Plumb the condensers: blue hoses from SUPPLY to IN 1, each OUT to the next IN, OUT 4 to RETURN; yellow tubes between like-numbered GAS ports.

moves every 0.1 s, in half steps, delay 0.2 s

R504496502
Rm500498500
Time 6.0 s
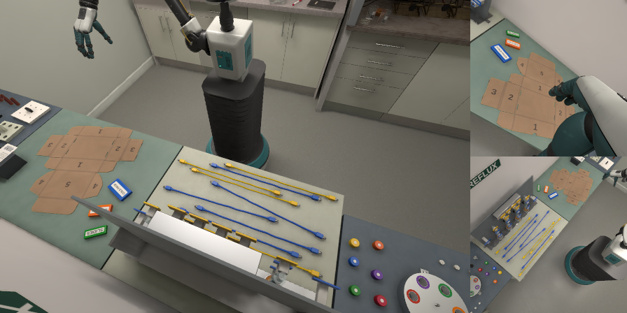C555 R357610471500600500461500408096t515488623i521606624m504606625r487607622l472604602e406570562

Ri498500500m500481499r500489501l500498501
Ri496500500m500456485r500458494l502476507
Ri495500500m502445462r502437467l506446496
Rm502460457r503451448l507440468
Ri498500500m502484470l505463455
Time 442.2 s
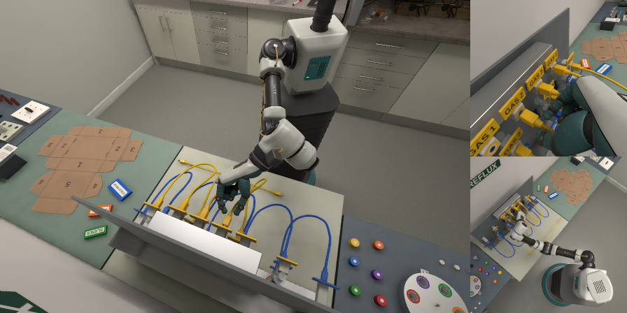C555 R493628300488575435402500518005t515533624i515563625m506544574r490540566l479539560e533649383

R501494503t501503499i501497499
R499494497t502514495i503487495m500500498r500501498l500500498
R499492493t501506498i501494498m500500499r500500499l500500499
R499494488498500499500t502515495i502485495m500500497r500501498l500500498
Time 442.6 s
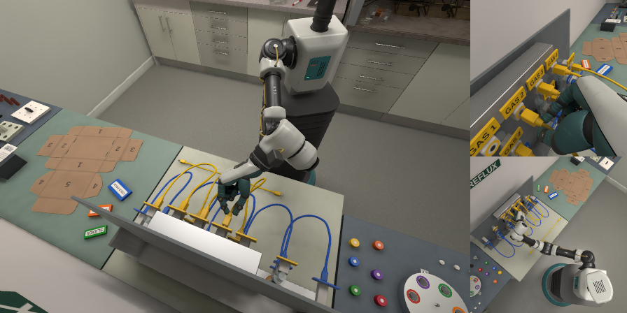C555 R493628300488575435402499518000t515537624i516557625m506543574r490540566l479539560e533650383

R499498482t504526488i505474487m500500497r500500497l500500497
R496504479t505531485i506470484m500500497l501500497
R498506475t505529486i506472485m500500497r500500497
R498506471t504527488i505474487m500500497r500500497l501501498
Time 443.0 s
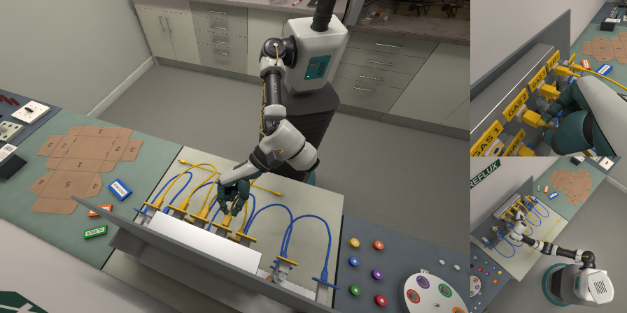C555 R492628299488575435402500519000t514538623i516556625m506544571r490540563l479539556e533648382

R498506469t504525489i505475488m500500497l500501498
Rt504523490i505477489m500500497r500500497l500500498
Rt503522491i504478490m500500497l500500498
Rt503521492i504480491m500500497r499501498l500501498
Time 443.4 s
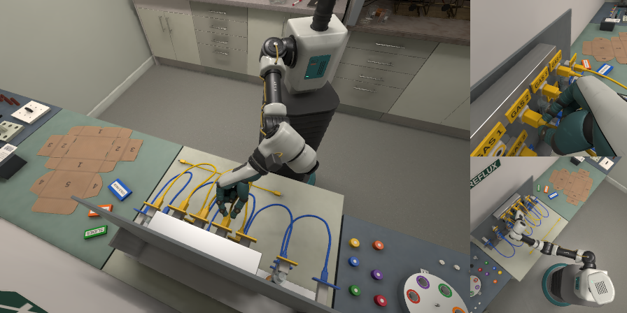C555 R492628297487575435402500519000t514539623i516556625m506544567r491540560l479540554e533646382

Rt503520492r499501498
Rt503519493i504481492
R502500490500498500500t502512496i502488495m500500501r500500501l500500501
R505496504500500500500t500498499i499501499m500500505r500499506l501498503
R506488507t498489500i496509500m500498508r500499505l500499504
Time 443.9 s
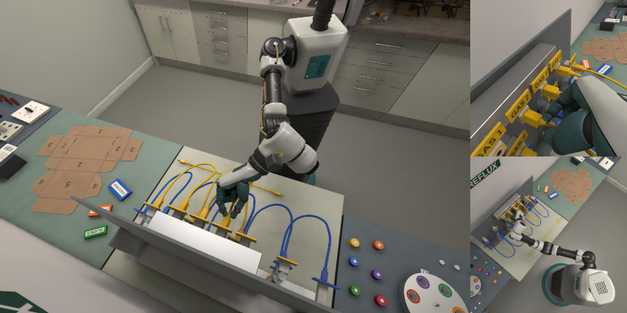C555 R492628297487575435402500519000t515539623i517556625m506544564r490541557l479541552e533646381

R510480513t500487501i498512501m500500505l500499504
R519460521500494500500t500489501i498511501m500500502r500500502
R533450530501488498500t500495501i499504500m500500502r500500502
R562482532503470497500t500499500m500500502r500500502l500500502
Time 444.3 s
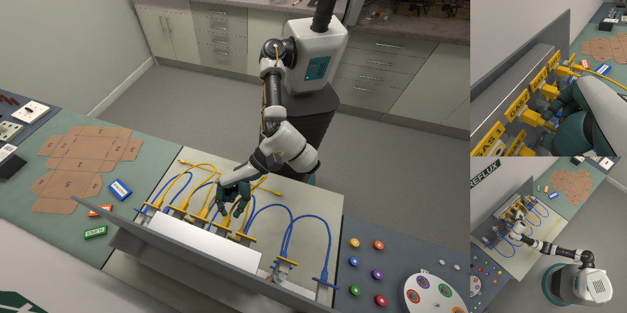C555 R493627298487575436402500520008t515530624i516564625m506543571r490540562l478539556e534647381

R593524528506454496500m500500502r500500502
R605554529509444495500i500499500m500501502r500500502
R604560533506440496500l501500501
R599566539505438498500l501500501
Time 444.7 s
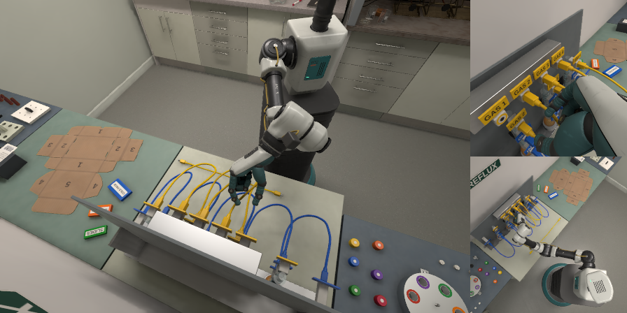C555 R506625304502577436400502499015t515526624i515569625m507543573r490540564l478539558e538651383

R594570544503438497500
R590574548503438499500
R587578551500438500500
R582578556498440499500
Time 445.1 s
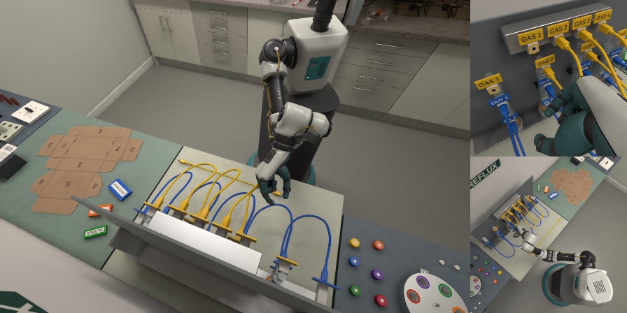C555 R528639312530579447410504456015t515526624i515568625m507544574r490540566l479539559e544667393

R579578559498442499500
R566564553499450497500
R553552543499460497500
R535534529498472499500
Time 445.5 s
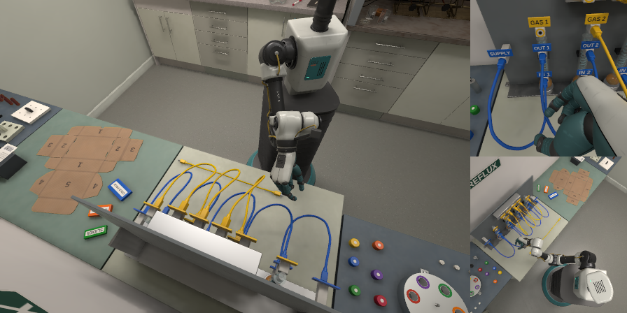C555 R546657324550579464438503421015t515526624i515568625m507544574r490540566l479539559e547683408

R519518517500484500500
R509506509
hold
hold
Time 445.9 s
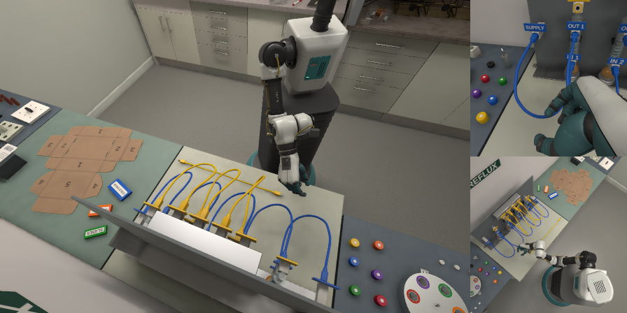C555 R554665331557578476457503410015t515526624i515568625m507544574r490540566l479539559e546689417

hold
B500501498
B502506489
B506514477
B509522464
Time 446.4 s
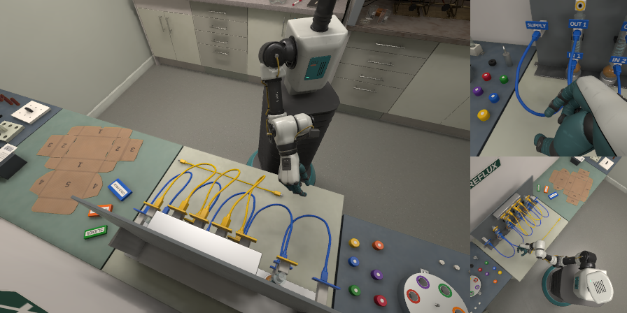C555 R554666332557578476457504410015t515526624i515568625m507544574r490540566l479539559e546689417

B512528453
B514533444
B516539436
B518542429
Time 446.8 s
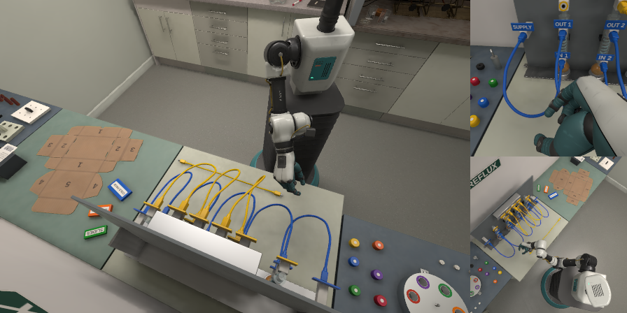C555 R550665332555578471449504414015t515526624i515568625m507544574r490540566l479539559e550688418

B520544425
B521546422
B521546422
B520544424
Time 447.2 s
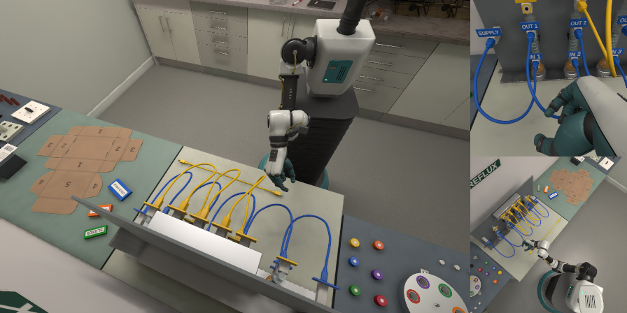C555 R540665336548578460432503427015t515526624i515568625m507544574r490540566l479539559e557689419

B519543427
B518540433
B515535441
B512529450
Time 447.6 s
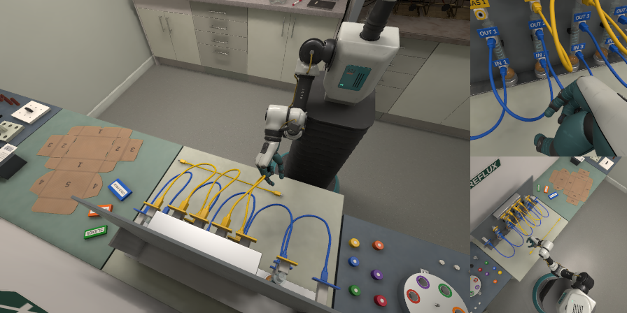C555 R530666342537578450417504444015t515526624i515568625m507544574r490540566l479539559e565689420

B510524460
B507516473
B503509485
hold
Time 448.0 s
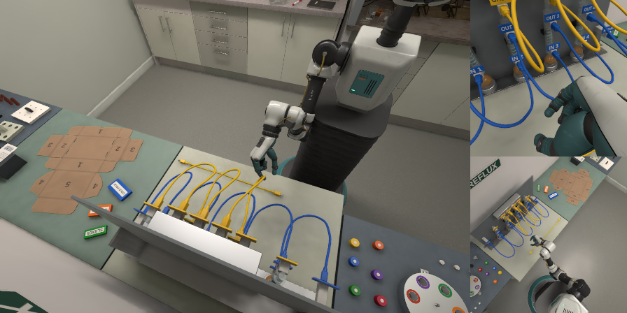C555 R524666347529578445410503457015t515526624i515568625m507544574r490540566l479539559e571689418

hold
hold
hold
hold
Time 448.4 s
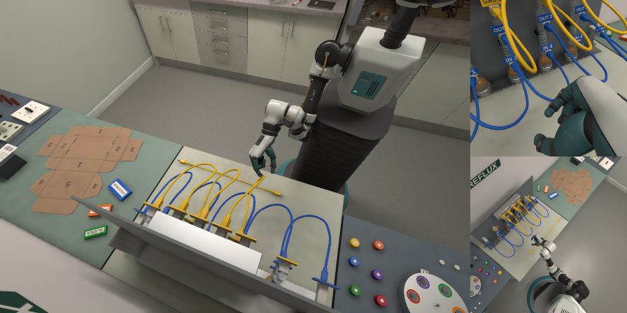C555 R523665348528578444409504460015t515526624i515568625m507544574r490540566l479539559e572689418

hold
hold
hold
R504510506499490502500
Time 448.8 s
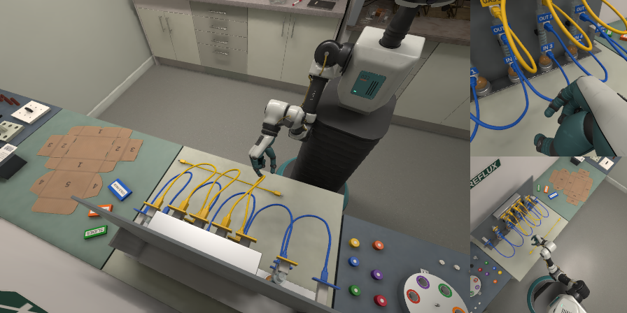C555 R523666348528578444409504460015t515526624i515568625m507544574r490540566l479539559e572689418

R507526510497480503500
R511550509494466504500
R516572509494452504500
R518592514495444502500
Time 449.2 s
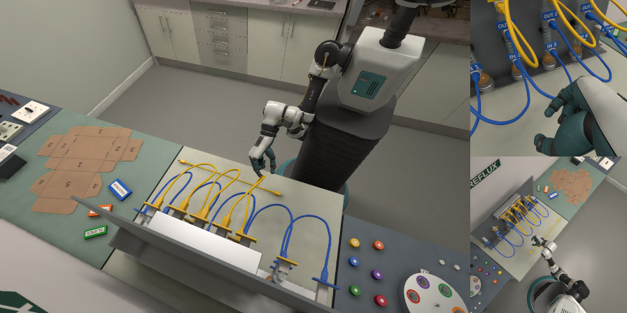C555 R524669349531578446412502453015t515526624i515568625m507544574r490540566l479539559e570691423

R521600518495442498500
R515588520493448497500
R511570520490458498500
R507544514492472499500
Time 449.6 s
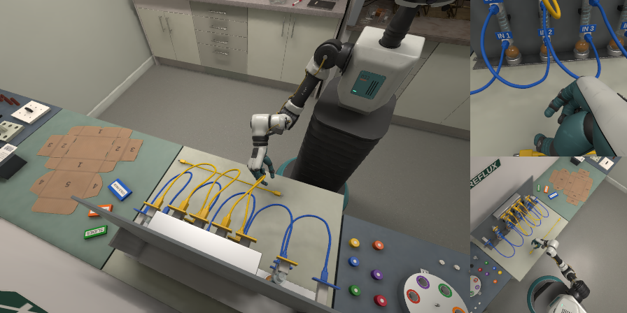C555 R528687352548577458436499423015t515526624i515568625m507544574r490540566l479539559e560694446

R505524509494484499500
R503510503
hold
R502496501
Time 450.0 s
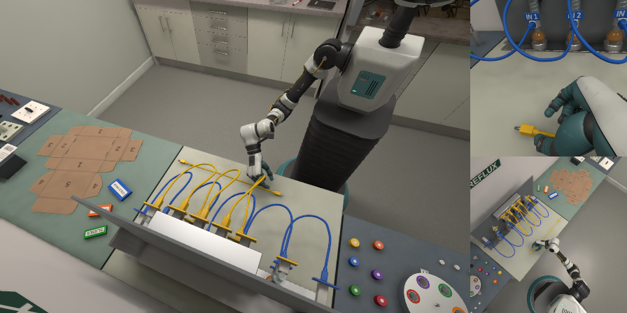C555 R529698355558574467455495411015t515526624i515568625m507544574r490540566l479539559e555692456

hold
R505498498500498500500
R514506489500496500500
R523514477501496503500
R534524473501496503500
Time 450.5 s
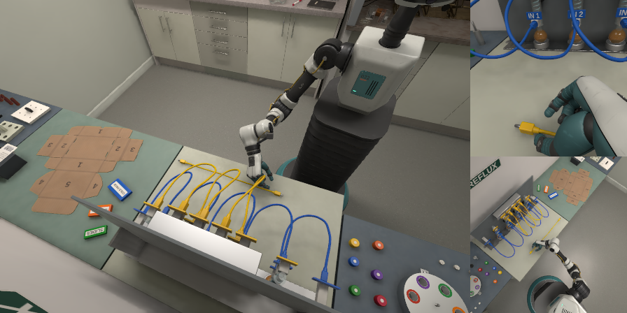C555 R529699355559574467456495410015t515526624i515568625m507544574r490540566l479539559e554692456

R539530476501494503500
R529530484
R514526493
R505520498
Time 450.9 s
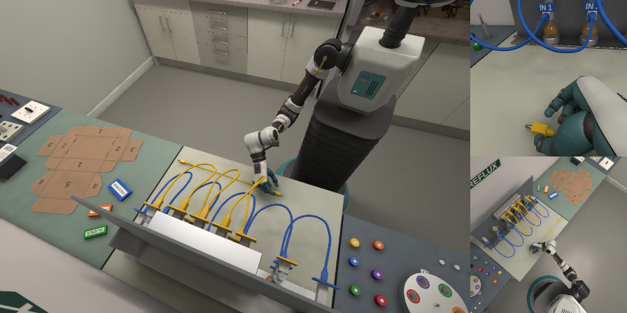C555 R536705350559575470460495409015t515526624i515568625m507544574r490540566l479539559e562695449

R500514500t500499500
R500508500t501507499i501493499m500500499r500500499
R502504501t500504500i500496500m499500500r500500501
R504500500i500496500
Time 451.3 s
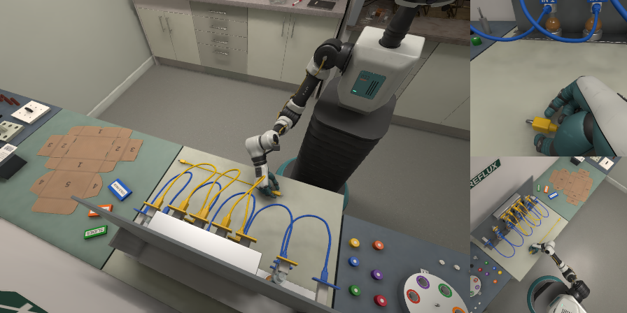C555 R536710349559575470460495409015t515526624i515568625m507544574r490540566l479539559e565696448

R507500499t499502501i500497501m500500501
Ri500496500
Rt499503500i501495500
Rt499504500i501494500r500500499
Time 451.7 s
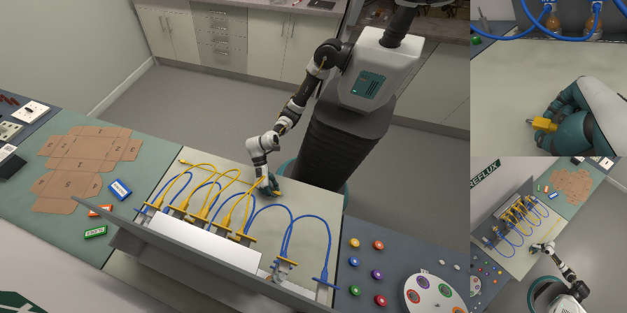C555 R537710349559575470460495409007t516531624i515562626m506543574r490540567l479539559e565696448

Rt499506498i501494498m500500499
R503496499t500517494i502484493m500500497r500500497l500500498
R504480500t502527488i505474487r500500497
R503456499t502526489i505476488m500500497r500500497l501500497
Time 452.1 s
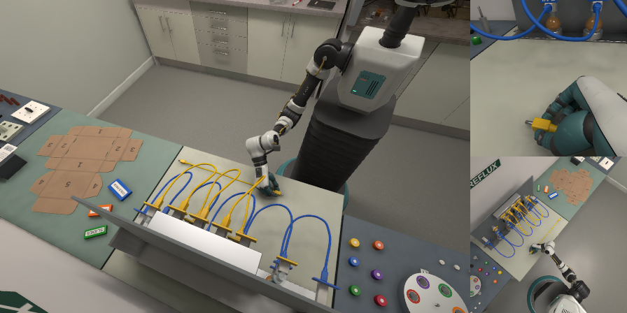C555 R537710349559575470460495409004t517532624i516559626m506544574r490540566l479539559e566696448

R501432503499502502500t501517494i503483493m500500497r500500497
R498416504497504501500t500511497i502488496m500500497r500500497l501501498
R494402504495510502500m500500497r500500497l500500498
R489394504490518502500t501512496m500500497r500500497l500500498
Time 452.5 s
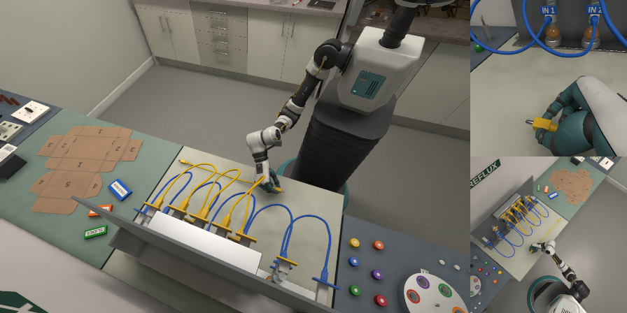C555 R537700349558575469459494409003t516533624i516559625m507544570r490540562l479539556e564695447

R487392505488524503500t501513496m500500497l500500498
R485388504488526503500m500500497r500501497l500501498
R485384504488526503500m500500497l500501498
R483388503488526503500m500500497
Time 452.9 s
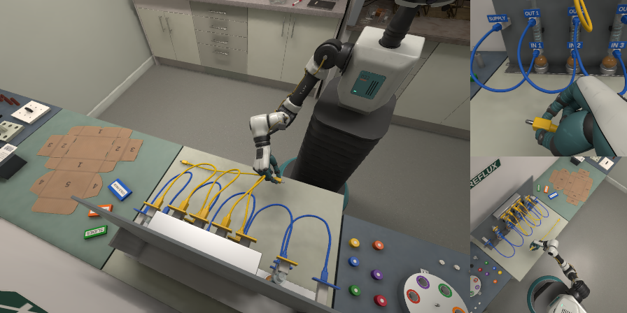C555 R533678350551574456446487417003t516533624i516559625m507544566r490540559l479540553e559693447

R481386505488526503500m500501498r500501499l500501499
R481388505488524503500
R479388504486524502500r499502499l500501499
R476390505487524501500
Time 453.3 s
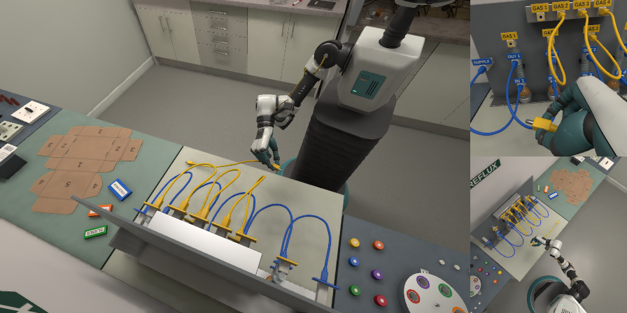C555 R529654350539570440432479430004t516533624i516559625m507545563r490541557l478541551e554690441

R475388507487526501500
R475388507487526501500
R477392507487524501500t502514495i502486495r500501500
R477392512485524500500t502513496i502488496
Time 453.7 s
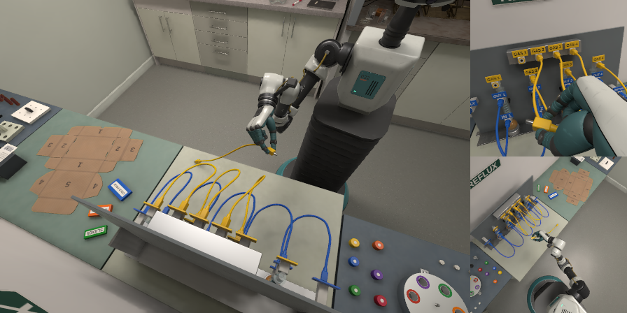C555 R522631351527563427420472446004t516533624i516559625m507545563r490542556l478542551e548682429

R479402513486522498500
R484416511490518498500t501512496
R490440507492512499500
R497466503496508500500
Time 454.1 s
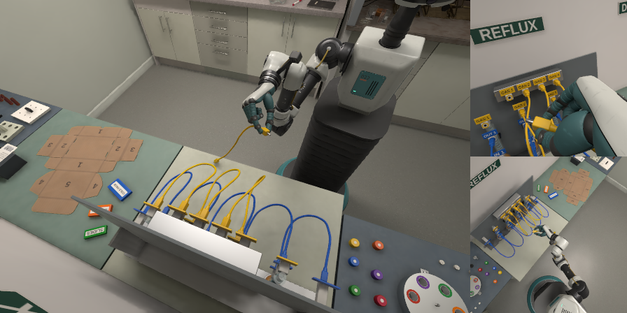C555 R516609353514555418412468463004t517533624i516559625m507545563r490543556l478542551e544671415

R501484503
R504492502
hold
hold
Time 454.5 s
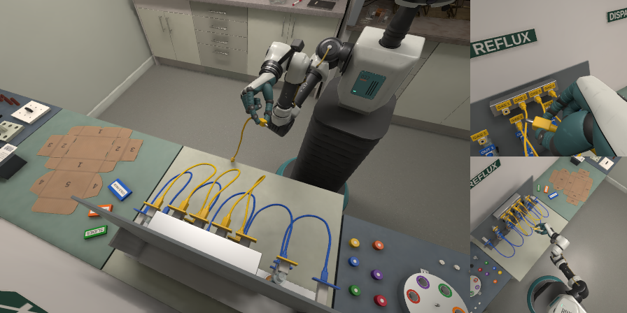C555 R515603354510553416411468469004t517533624i516559625m507545563r490543556l478542551e544665409

hold
B500503502
B498512506
B497525513
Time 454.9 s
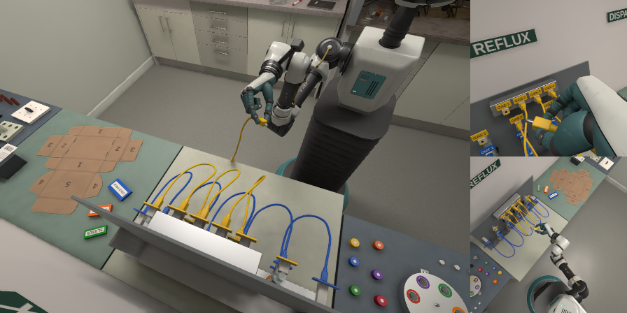C555 R515603354510553416411468469004t517533624i516559625m507545563r490543556l478542551e544665409

B495537520
B493547525
B492554528
B492557530
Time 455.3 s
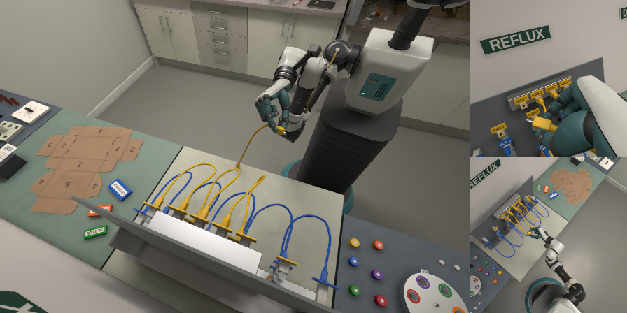C555 R529603343515553416412468464004t517533624i516559625m507545563r490543556l478542551e555665400

B492556530
B493551528
B494545525
B495535519
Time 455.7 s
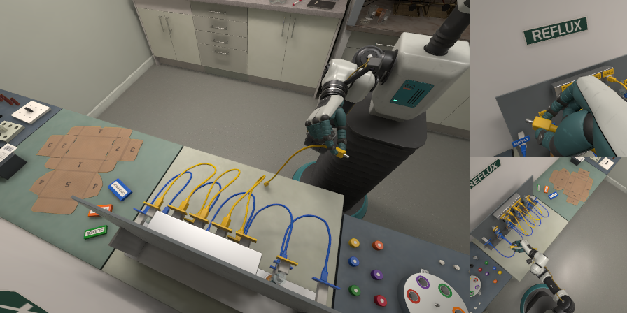C555 R561603324521553418416467457004t517533624i516559625m507545563r490543556l478542551e579665385

B496523512
B498511506
hold
hold
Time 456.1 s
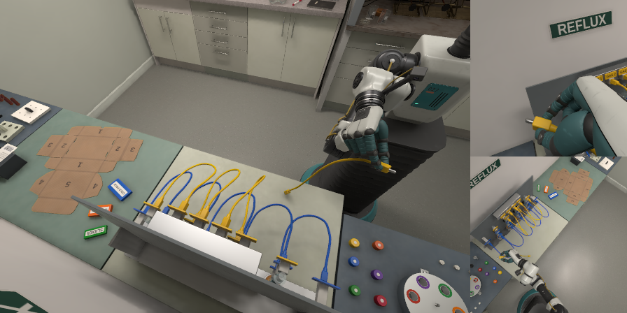C555 R580603315525553419418467453004t517533624i516559625m507545563r490543556l478542551e596665376

hold
hold
hold
hold
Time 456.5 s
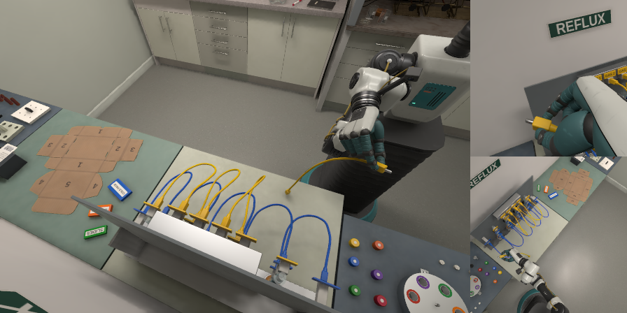C555 R577603316526553419418468453004t517533624i516559625m507545563r490543556l478542551e596665376

hold
hold
hold
hold
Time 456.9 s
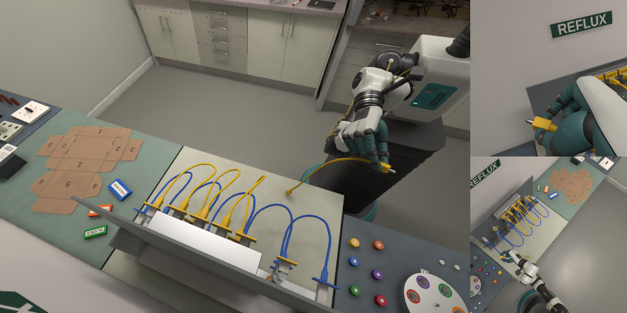C555 R579603315526553419418468453004t517533624i516559625m507545563r490543556l478542551e597665375

R506496501
R506492501
R501474503499506502500
R498456505498514504500
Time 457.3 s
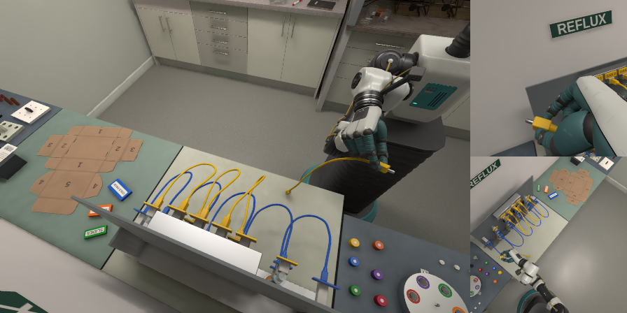C555 R579603315526553419418468453004t517533624i516559625m507545563r490543556l478542551e597665375

R496444505500524504500
R494442504505532504500t501514496i502486495
R495460507506536501500
R496486514508538497500t502517494i503483493
